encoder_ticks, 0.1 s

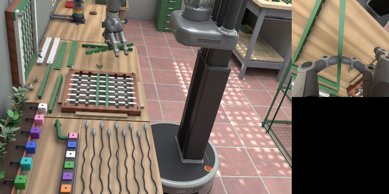R joints 62 51 41 123 -75 39 -103, 444 -175 860, -1 2 -100, -53 85 2, 5, tips 0 -17 158, 30 106 170, 0 11 160, -30 106 171. Torso joints 850. Base. Camera 512 1468 1600, -16 -83 -54, -99 10 13
2751,2626,2517,3452,1189,2491,876,5,0,-17,158,30,106,170,0,11,160,-30,106,171,850,0,0,2048

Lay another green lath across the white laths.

2687,2617,2527,3497,1161,2477,900,0,0,-14,156,30,106,171,0,8,158,-30,105,171,849,0,0,2048
